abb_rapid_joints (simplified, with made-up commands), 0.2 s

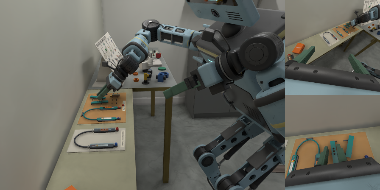R joints 141 48 -121 111 42 -56 -93, 647 -264 41, 71 -5 -70, -6 -100 0, 26. L joints 80 60 0 128 -80 85 -5, 463 265 269, 50 -64 -59, -83 -55 -10, 110. Torso joints 251. Base. Camera 704 786 504, -23 -88 -41, -97 25 -1
T_ROB_R: MoveAbsJ [141.2,48.4,-120.8,110.7,42.5,-55.9,-92.6], v10, fine, tool0;
T_ROB_R: g_MoveTo 26.3;
T_ROB_L: MoveAbsJ [79.7,60.5,-0.2,127.7,-80.5,85.4,-5.2], v10, fine, tool0;
T_ROB_L: g_MoveTo 110.0;
Set_torso [251.5];
Set_base [0.0,0.0,0.0];

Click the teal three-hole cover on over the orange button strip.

T_ROB_R: MoveAbsJ [141.1,48.5,-120.7,110.8,42.1,-55.9,-92.2], v10, fine, tool0;
